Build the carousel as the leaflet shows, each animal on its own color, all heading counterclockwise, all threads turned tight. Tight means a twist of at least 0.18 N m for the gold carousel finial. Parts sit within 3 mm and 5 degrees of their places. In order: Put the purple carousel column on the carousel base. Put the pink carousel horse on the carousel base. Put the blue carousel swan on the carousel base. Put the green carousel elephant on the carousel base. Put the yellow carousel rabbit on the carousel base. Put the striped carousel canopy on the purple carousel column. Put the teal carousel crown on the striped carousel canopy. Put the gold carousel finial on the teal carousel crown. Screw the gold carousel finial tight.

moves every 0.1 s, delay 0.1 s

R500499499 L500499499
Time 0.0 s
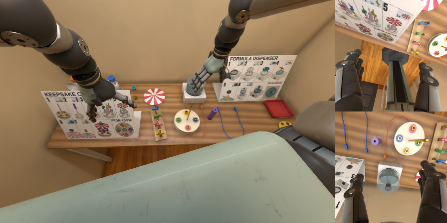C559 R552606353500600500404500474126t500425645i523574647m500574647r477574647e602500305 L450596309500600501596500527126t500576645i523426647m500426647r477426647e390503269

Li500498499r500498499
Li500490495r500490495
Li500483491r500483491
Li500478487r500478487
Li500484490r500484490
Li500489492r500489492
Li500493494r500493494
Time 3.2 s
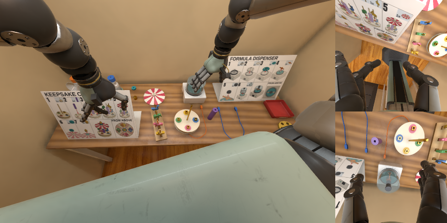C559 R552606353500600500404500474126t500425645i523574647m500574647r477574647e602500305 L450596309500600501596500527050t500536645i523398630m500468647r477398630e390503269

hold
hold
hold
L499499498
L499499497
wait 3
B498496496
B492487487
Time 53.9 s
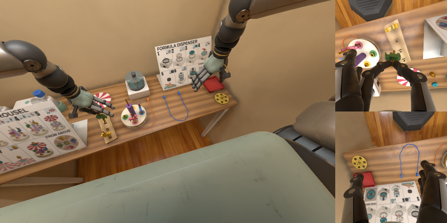C559 R552606353500600500404500474126t500425645i523574647m500574647r477574647e602500305 L414625324506600501400506502000t500513644i523418643m500495646r477422645e372527265

L528499505498543500500e523490526
L526505512498542500500e526494530
L524509516498541499500e529497532
L522510520498539498500e531499532
L519509521499535498500
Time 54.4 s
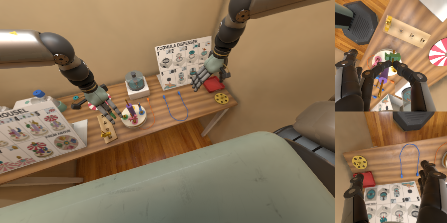C559 R552606353500600500404500474126t500425645i523574647m500574647r477574647e602500305 L429626329502600493436507577000t500513644i523419644m500495646r477422645e388521282

L515506517499526499500
L509504511499517499500
L504501505500510499500
hold
L500499499501500500500
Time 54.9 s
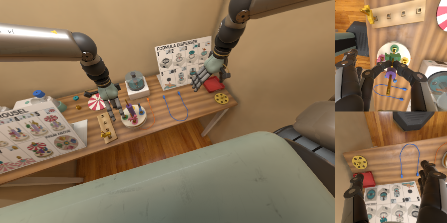C560 R552606353500600500404500474126t500425645i523574647m500574647r477574647e602500305 L435628336501599490468510594000t500513644i523419644m500495646r477422645e396522288

hold
L500500499
L499502499
L499504498
L499505498
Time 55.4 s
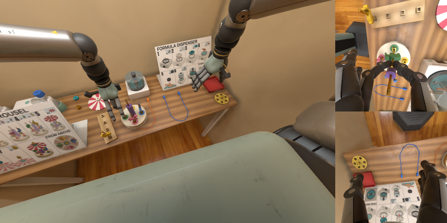C559 R552606353500600500404500474126t500425645i523574647m500574647r477574647e602500305 L435629336501600491468509594000t500513644i523419644m500495646r477422645e395522288

L499505498
L499505499
L500504499
L500503498
L499502499
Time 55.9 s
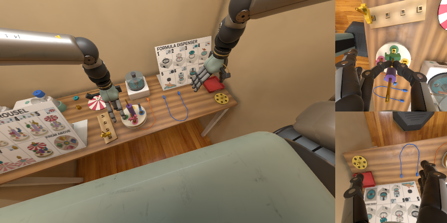C559 R552606353500600500404500474126t500425645i523574647m500574647r477574647e602500305 L435632336501600491468509594000t500513644i523419644m500495646r477422645e395524289

L499502499
hold
L500501499
L500501499
L500502498e498508502
